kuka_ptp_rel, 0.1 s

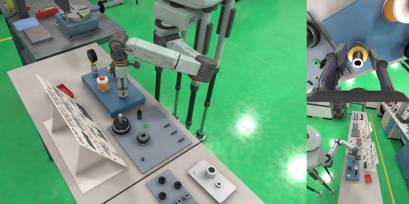R joints -69 99 67 125 69 103 159, 584 35 98, 0 0 -100, -62 -78 0, 48. Torso joints 617. Base. Camera 1191 740 908, -55 -46 -70, -66 75 2

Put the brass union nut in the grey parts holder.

PTP_REL {A1 -0.15, A2 0.41, A3 0.25, A4 -0.03, A5 -0.17, A6 -0.43, A7 -2.91}
GRIP(30.8)
